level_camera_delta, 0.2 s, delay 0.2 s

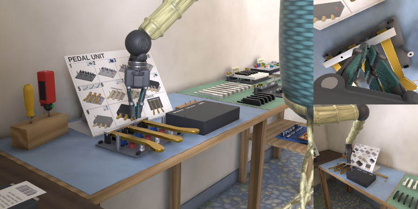R -71 345 1214, -5 100 -4, 99 5 16, 7. Camera 432, 0 26 97, 100 0 0

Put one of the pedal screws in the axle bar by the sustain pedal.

R500504500500500500493
